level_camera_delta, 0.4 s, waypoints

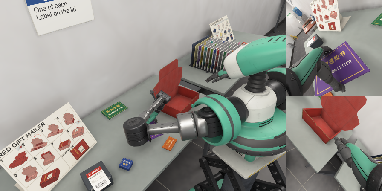R 503 780 1151, 5 100 -3, -91 6 41, 30, tips 55 104 74, 27 143 97, 5 154 102, -18 145 98, -40 123 85. L -33 836 836, -4 100 4, 89 2 45, 96, tips 16 23 117, 21 -118 117, 4 -118 117, -12 -117 115, -28 -111 97. Base. Camera 930, -3 59 81, 100 6 0

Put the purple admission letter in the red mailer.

R500501501500500500499t500500500i500500500m500499500r500500500l500500500 L597478517499525500500t497492503i500509504m500502501r500504502l500499500 B500500500
